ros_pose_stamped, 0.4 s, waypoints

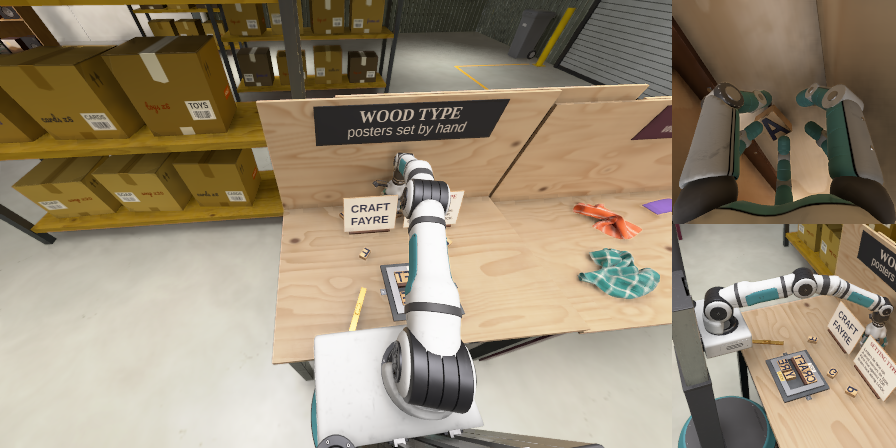R 762 -185 47, 0 0 -100, 29 -96 0, 57, tips 0 -37 146, 35 -11 146, 21 30 147, -21 29 147, -35 -12 147. Base. Camera 21 177 835, 64 -7 -77, -11 -99 0
pose: {position: {x: 0.7616, y: -0.1845, z: 0.0467}, orientation: {x: -0.989, y: -0.147, z: 0.002, w: 0.001}}
gripper: {position: 0.0573}
thumb: {thumb_x: 0.0000, thumb_y: -0.0367, thumb_z: 0.1464}
index: {index_x: 0.0349, index_y: -0.0112, index_z: 0.1464}
middle: {middle_x: 0.0212, middle_y: 0.0300, middle_z: 0.1470}
ring: {ring_x: -0.0214, ring_y: 0.0295, ring_z: 0.1467}
little: {little_x: -0.0351, little_y: -0.0115, little_z: 0.1466}
base: {forward: 0.0000, left: 0.0000, turn_left: 0.000}

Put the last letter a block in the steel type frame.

pose: {position: {x: 0.7597, y: -0.1981, z: 0.0462}, orientation: {x: -0.989, y: -0.147, z: 0.002, w: -0.001}}
gripper: {position: 0.0574}
thumb: {thumb_x: 0.0000, thumb_y: -0.0368, thumb_z: 0.1464}
index: {index_x: 0.0350, index_y: -0.0112, index_z: 0.1464}
middle: {middle_x: 0.0212, middle_y: 0.0301, middle_z: 0.1469}
ring: {ring_x: -0.0214, ring_y: 0.0296, ring_z: 0.1467}
little: {little_x: -0.0344, little_y: -0.0110, little_z: 0.1466}
base: {forward: -0.0001, left: 0.0000, turn_left: 0.000}
